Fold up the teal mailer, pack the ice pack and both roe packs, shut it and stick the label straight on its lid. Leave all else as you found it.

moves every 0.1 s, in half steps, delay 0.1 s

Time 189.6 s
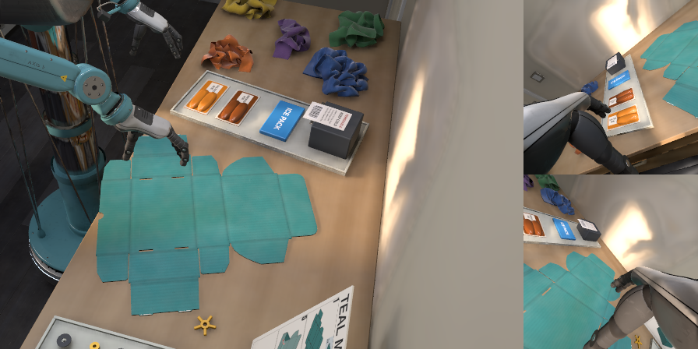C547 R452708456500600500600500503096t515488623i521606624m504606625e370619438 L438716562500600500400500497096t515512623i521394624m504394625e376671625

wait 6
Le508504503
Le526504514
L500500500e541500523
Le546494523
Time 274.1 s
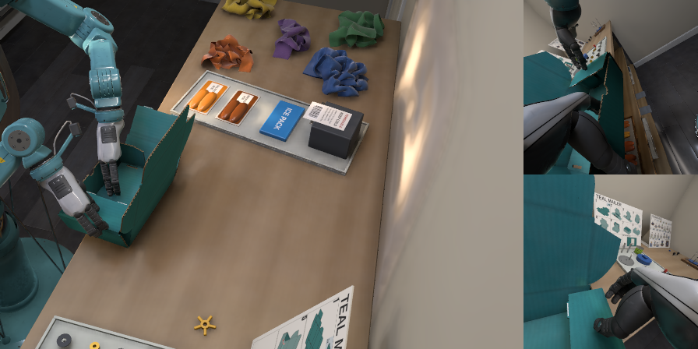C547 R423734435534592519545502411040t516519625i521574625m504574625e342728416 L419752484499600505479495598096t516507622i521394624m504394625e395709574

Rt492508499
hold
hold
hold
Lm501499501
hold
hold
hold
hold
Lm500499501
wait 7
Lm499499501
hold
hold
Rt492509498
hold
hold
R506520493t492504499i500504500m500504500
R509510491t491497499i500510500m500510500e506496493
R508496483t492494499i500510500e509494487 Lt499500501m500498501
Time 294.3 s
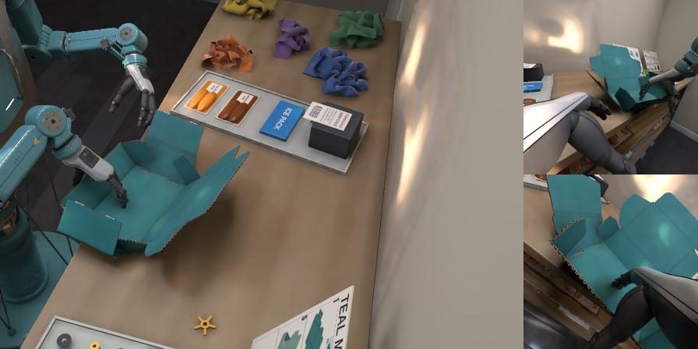C547 R414752468490599503595510469096t516488623i522606624m505614623e357718414 L422744529462567436417506556090t515506624i521401625m504401625e352730578

Rm499494502
Rm499493502
Rm499492503
Rm499490503
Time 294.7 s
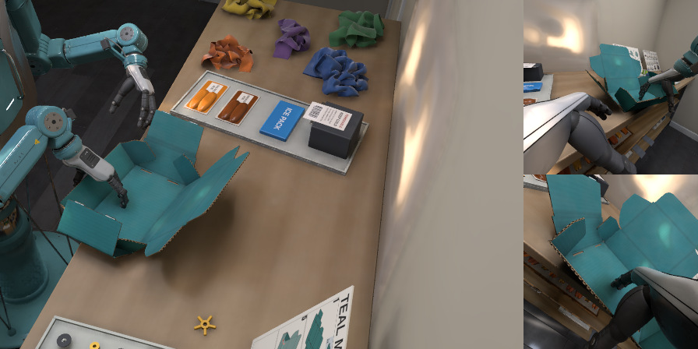C547 R415752468490599503595510470096t516488623i522606624m505612624e357718414 L422744529461567436417505556090t515506624i521401625m504401625e352731575

Rm499489503
Rm499488503
Rm499487503
Rm499486503
hold
Rm499485503
Rm499487503
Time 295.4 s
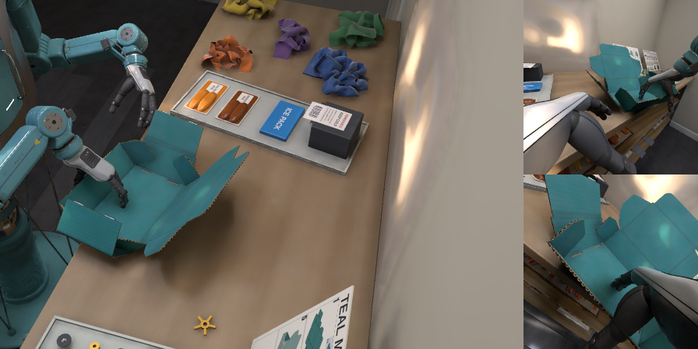C547 R415752468490599503595510470096t516488623i522606624m504609624e357718414 L422744529461567436417505556090t515506624i521401625m504401625e352731575

Rm499488503
hold
hold
Rm500491502
Rm500492502
hold
hold
Rm500493502
hold
hold
Rm500494502
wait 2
Rm500494502
Rm500495502
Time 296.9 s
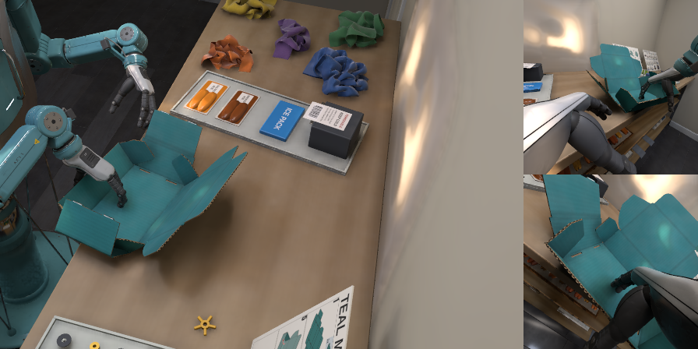C547 R415751468490599503595510469096t516488623i522606624m504605625e357718414 L422744529461567436417506556090t515506624i521401625m504401625e352731575

hold
hold
hold
Rm500496501
hold
hold
hold
hold
Rm500496501
hold
Rm500497501
Rm500497502
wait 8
Rm500497501
hold
hold
Rm500498502
hold
hold
hold
hold
Rm501498501
hold
hold
hold
hold
hold
hold
Rm500498501
hold
hold
Rm500499502
hold
hold
hold
hold
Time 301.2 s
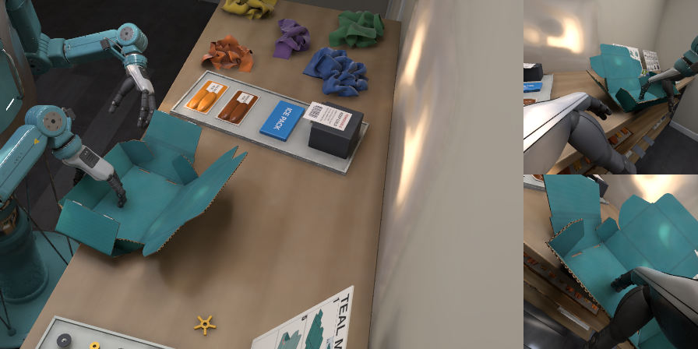C547 R414751468490599503595510469096t516488623i522606624m504607624e357718414 L422744529461567436417506556090t515506624i521401625m504401625e352731575

hold
Rm500499501
hold
hold
hold
hold
hold
hold
Rm500499500
hold
hold
hold
hold
Rm500498502
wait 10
Rm500498502
hold
hold
hold
hold
Rm500499502
hold
hold
Rm500499501
hold
hold
hold
Rm500499500
hold
hold
hold
hold
hold
hold
Rm500499502
hold
hold
hold
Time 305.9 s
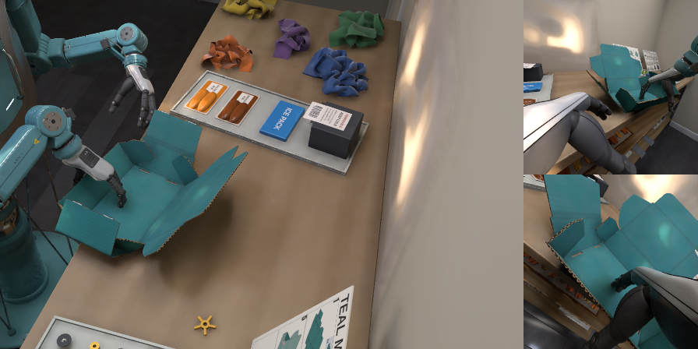C547 R414751468490599503595510469096t516488623i522606624m504606625e357718414 L422744529461567436417506556090t515506624i521401625m504401625e352731575

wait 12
Rm501498501
hold
hold
hold
Rm500499501
hold
hold
hold
hold
hold
hold
hold
hold
hold
hold
L534504484496492502500e519500498
Rm500499502 L566504467491484504500e539502493
Rm500498502 L582496458489482505500e553504482
L578484455489484505500
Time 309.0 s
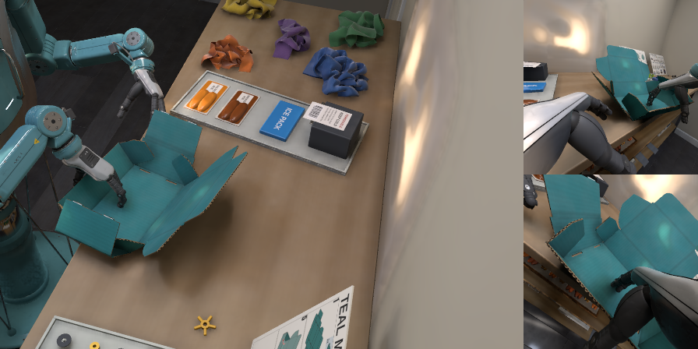C547 R414751468490599503595510469096t516488623i522606624m504606625e357718414 L430744525465563431414506550090t515506624i521401625m504401625e356731575

L572468451490490507500
L566460447493496508500
L562466438495500509500
L561480432501500511500
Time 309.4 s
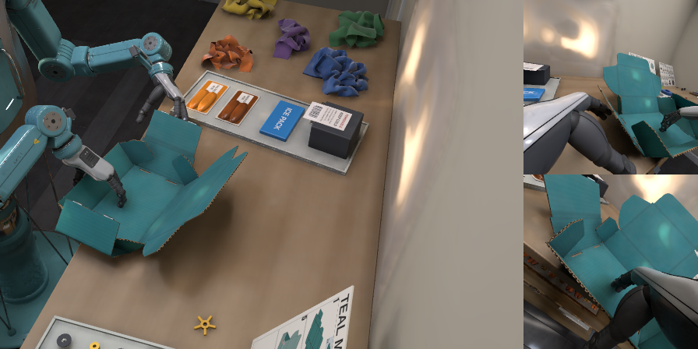C547 R414751468490599503595510469096t516488623i522606624m504606626e357718414 L445737514465557425411504545090t515506624i521401625m504401625e370731569

L560494426506498513500e572482475
L559506427509496515500e570478474
Rm500499501 L557522434512494521500
L554532440512492525500e562472467
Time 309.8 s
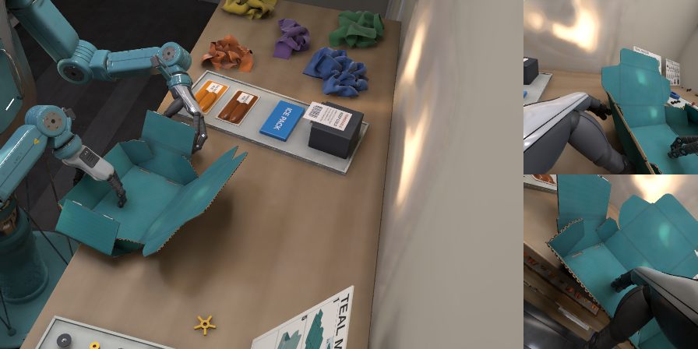C547 R414751468490599503595510469096t516488623i522606624m504606626e357718414 L459738497459556428410490543090t515506624i521401625m504401625e390726561

L542536452510494526500e557470480
L528534465508498527500t501500500e549470482
L520532471505504526500
R497514497502498508500 L515528471505508524500
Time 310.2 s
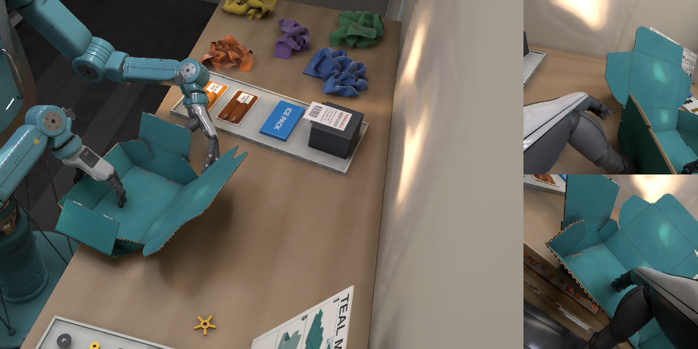C547 R414751468490599503595510469096t516488623i522606624m504606625e357718414 L465744489448550431415469542091t514506624i521401625m504401625e401719555

R494514492503486507500 L509520472502516514500
R493514485503472507500 L502510475501524506500
R492514482503464505500 L499504478499528503500
R493516481503462505500 L495502480497528499500t502499501
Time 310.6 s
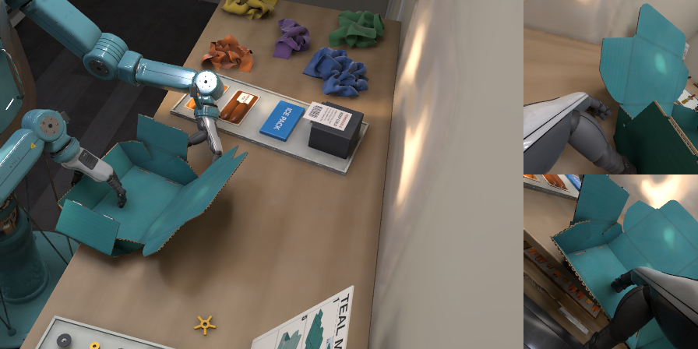C547 R414751466491600501598509485096t516488623i522606624m504606625e355716408 L465747484434546441425463555091t515507624i521401625m504401625e411710548

R493516481501462506500 L481494493490516489500
R495516480501464506500t499500500 L469488510486504480500
R495516480501464506500m502501500 L462484518485500478500t501499500
R497516479501462506500e492474459 L466484513486502480500e453544537
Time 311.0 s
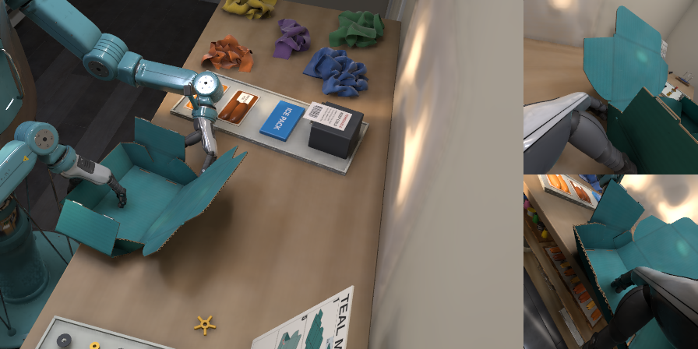C547 R413752462492600498599508511096t516487623i522606624m503605625e352713400 L460745485435549442426476563091t516505625i521399625m504401625e405716551

R499516478501462506500m502502500 L470486507488504484500
R502516479501462506500t498501500 L474490505489506485500i501502501
R503516479502462504500m501504501 L484494503i501503501
R504514480500464504500 Li502505501
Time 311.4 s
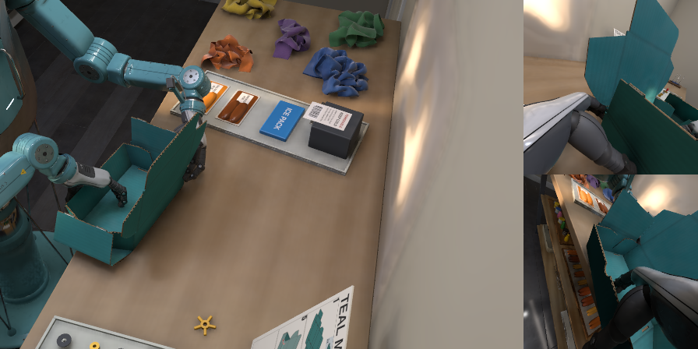C547 R414752459494600497594507534096t516488623i521606624m505603625e351709394 L455743487439552440425488566091t515505625i520397625m504400625e400720556

R502514486501478506500m501506501 L499500498498502501500i502505501
Rt498501499 Li502504501
R498514496499498507500t498502500m500507500 Lt500501500
Rt499504500m500508500 Li501504501
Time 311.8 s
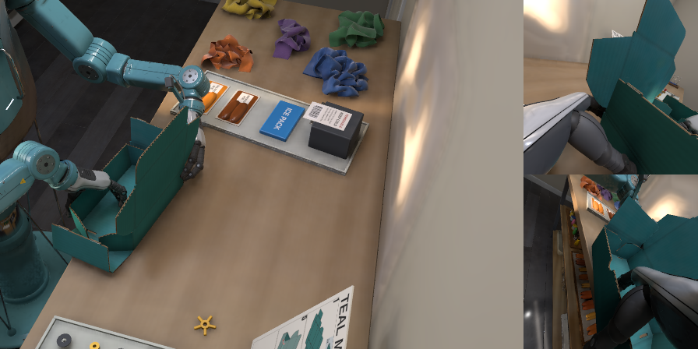C547 R415752457495600497589506546096t515488622i521606624m505603626e350706390 L455742487439552440426489566090t515505625i521400625m504400625e400720556

Rt499504501
R499514498499498507500t500504501m500508500
Rm500509499
hold
Li500504501
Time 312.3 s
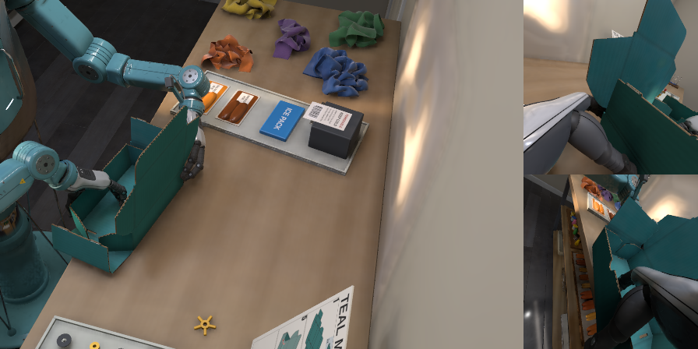C547 R414752457495600497589506546096t516493623i521606624m504606625e350706390 L455742487439552440426489566091t515506625i521400625m504400625e400720556

Rt499500500m500508499
R501514497
hold
Lt500500499
Rm499505500
Rm499504500
hold
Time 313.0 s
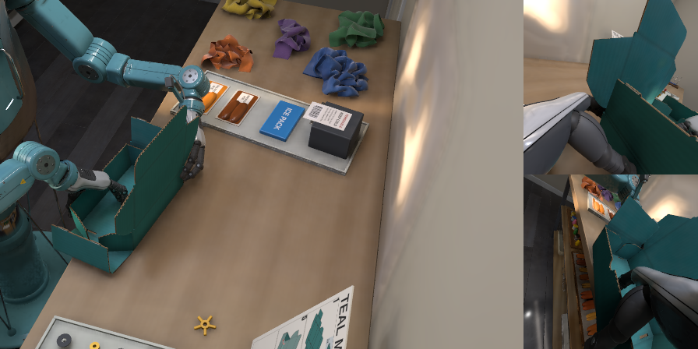C547 R414752457495600497588506546096t516492623i522606624m504609625e350706390 L455742487439551440426489566091t515506624i521401625m504400625e400720556

Rm499503500
Lt501499501
Rm500502501
hold
Rm500501501
Lt502499501
hold
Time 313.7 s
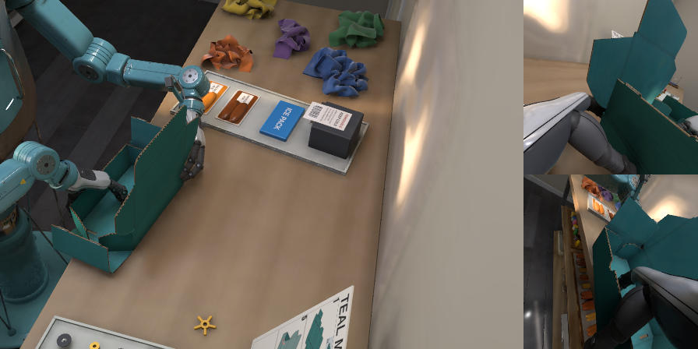C547 R415752458496600497588505547096t516492623i522606624m504608625e350706390 L455742487439551440426489566091t515506624i521401625m504400625e400720556

Rm499501500
Rm499500500 Li500503501
Lt500496501i500504501m500502500
Lt500492501i500507501m500504500
Rm500499501 Lt500487502i500510501m500505500
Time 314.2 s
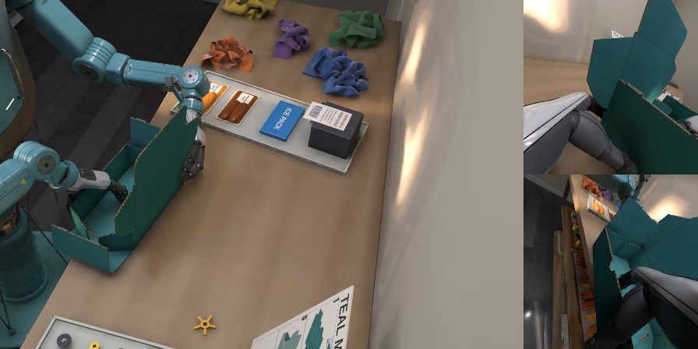C547 R415752458495600497588506547096t516492623i522606624m504608625e350706390 L455742487439551440426489566089t516505625i521401626m504401625e400720556

hold
Rt500501500 Lt500494500i500507501
Rm499498501 Lt500500499i500504500
Rm499498502 Lt500504499i500502500m500499500
